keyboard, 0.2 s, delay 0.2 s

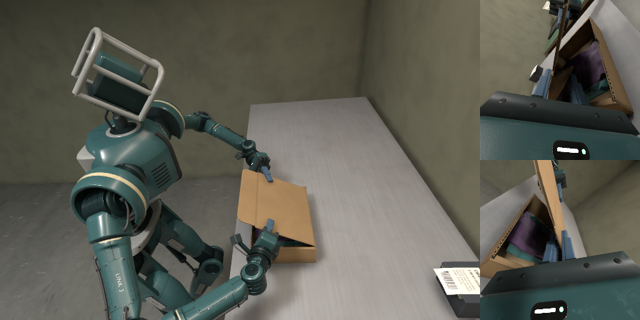R 15 693 652, 26 10 96, 43 -90 -3, 8. L 26 702 867, 30 19 -94, -43 90 4, 33. Base. Camera 828, -6 56 83, 99 11 0

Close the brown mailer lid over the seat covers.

R> x4 L> x1
